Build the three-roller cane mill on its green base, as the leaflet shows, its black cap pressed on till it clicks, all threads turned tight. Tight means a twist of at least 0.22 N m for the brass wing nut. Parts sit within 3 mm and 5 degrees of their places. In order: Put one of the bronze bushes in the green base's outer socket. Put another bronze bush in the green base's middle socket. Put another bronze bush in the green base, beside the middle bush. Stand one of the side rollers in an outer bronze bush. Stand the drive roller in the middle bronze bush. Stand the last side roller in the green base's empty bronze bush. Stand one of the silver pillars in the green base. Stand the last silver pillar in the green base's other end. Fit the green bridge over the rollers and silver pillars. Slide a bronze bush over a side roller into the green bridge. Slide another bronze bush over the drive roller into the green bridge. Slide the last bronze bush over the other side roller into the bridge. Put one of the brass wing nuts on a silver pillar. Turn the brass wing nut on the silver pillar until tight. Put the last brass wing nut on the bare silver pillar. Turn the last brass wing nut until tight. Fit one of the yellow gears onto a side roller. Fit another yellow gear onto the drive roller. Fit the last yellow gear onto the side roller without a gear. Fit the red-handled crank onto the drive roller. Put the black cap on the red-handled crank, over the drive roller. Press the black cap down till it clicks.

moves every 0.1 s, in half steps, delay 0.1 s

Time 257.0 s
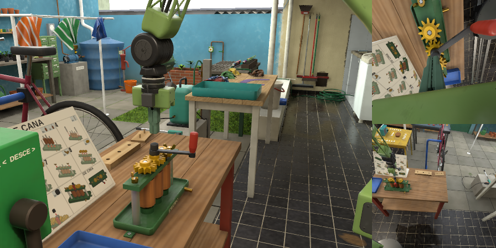C517 R478580471500600500594500465000e530416445

hold
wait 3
R500500500500500500535
hold
hold
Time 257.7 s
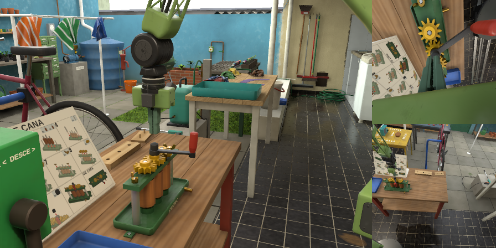C517 R478580471500600500594500465013e530416445

hold
hold
hold
R498502494
R498508487
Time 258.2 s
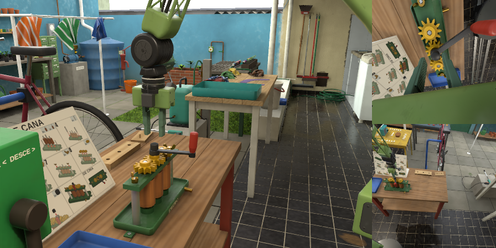C517 R478580471500600500594500465035e530416445

R497516485
R499526491
R501532497
R500530500
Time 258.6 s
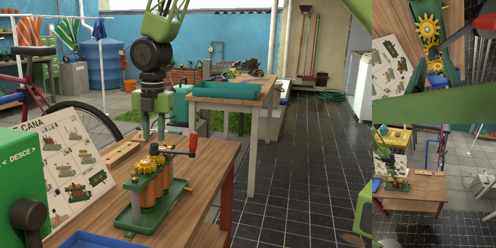C517 R478584468500600500594500465035e527419445

R500520500
R500510500
hold
hold
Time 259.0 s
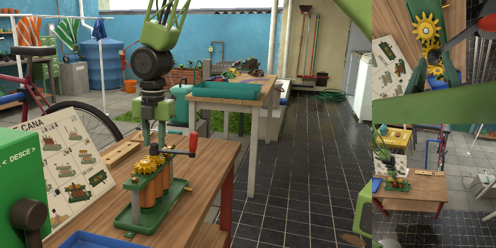C517 R478588468500600500594500465035e525421446

R498500501500500500465
hold
R500500500
hold
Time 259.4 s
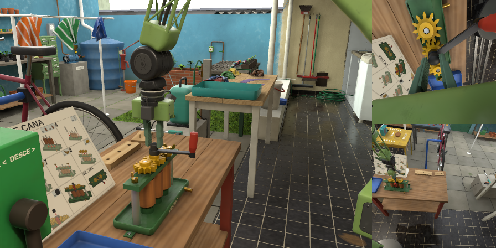C517 R478588468500600500594500465023e525421446

hold
hold
R499498498500494500500
R497498499500482500500
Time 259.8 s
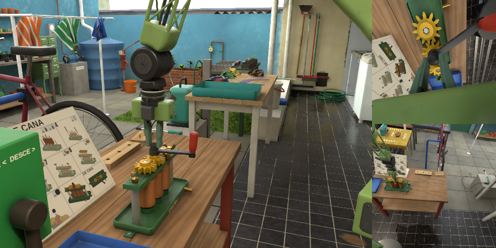C517 R478588468500600500594500467022e525421446

R497498499500474500500
R497498499500472500500
R497498499500478500500
hold
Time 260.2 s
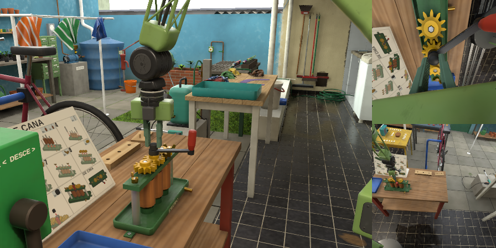C517 R478588468500600500599500485022e525422446

R500498500
hold
hold
hold
hold
R500496500
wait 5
R500496500500490500500
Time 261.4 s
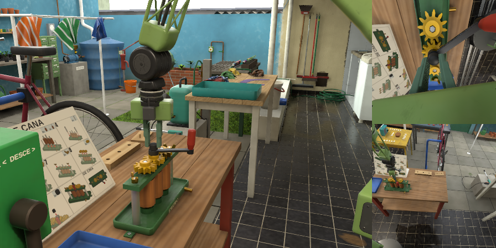C517 R478588468500600500599500486022e525422446

R499498498500480500500
hold
hold
R498498501499514503500
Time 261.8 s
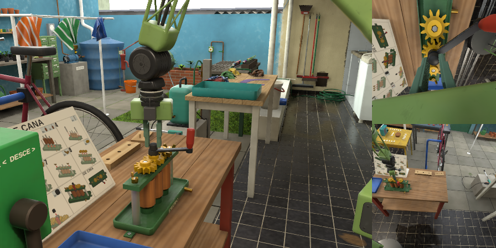C517 R478588468500600500600500494022e525422446

R497498499499526503500
R497498499500520500500
hold
hold
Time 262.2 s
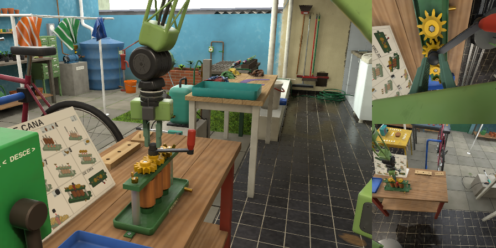C517 R477588468500600500598500481022e524422446

hold
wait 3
R500498500501500502510
R500498500501500502509
hold
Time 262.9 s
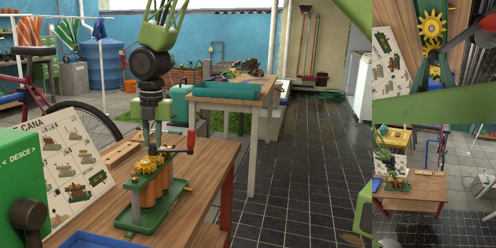C517 R477588468500600500598500481025e525421446

hold
R500494500
R500482500
R500460500500500500540
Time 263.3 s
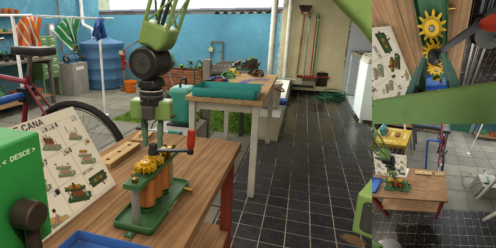C517 R477587468500600501598501481031e526420445

R500436500500500500540
R500418500500500500540
R502410499499500498540
R500412500499500498540
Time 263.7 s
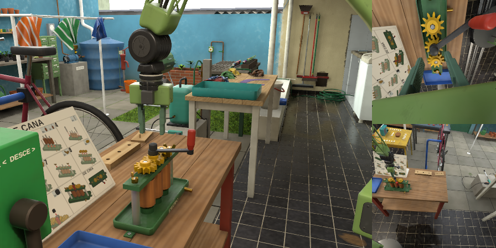C517 R477572468500600501598501481061e536410441

R500422500500500500536
R500440500
R500462500
R498480501
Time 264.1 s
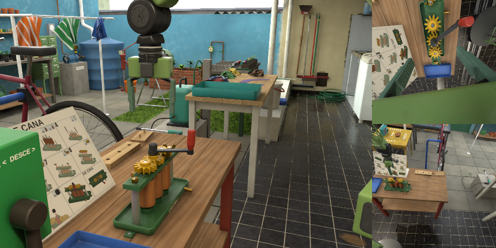C517 R477557468500600500598500481104e544404437

hold
hold
hold
hold
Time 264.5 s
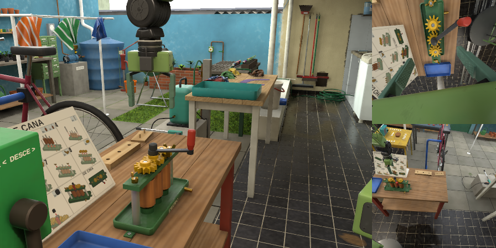C517 R477555468500600500598500481104e544403437

hold
R500502500
hold
hold
hold
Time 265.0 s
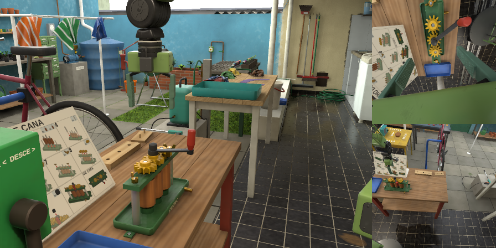C517 R477556468500600500598500481104e544403437

hold
hold
hold
hold
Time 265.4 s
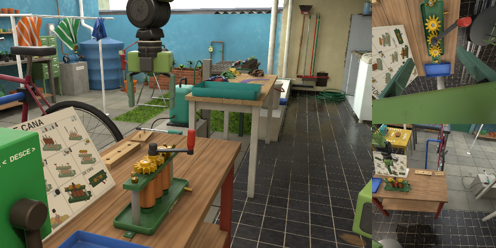C517 R477556468500600500598500481104e544403437

hold
hold
hold
hold
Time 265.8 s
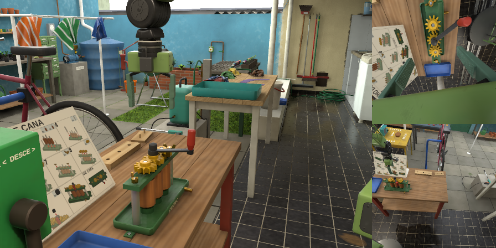C517 R477556468500600500598500481104e544403437

done
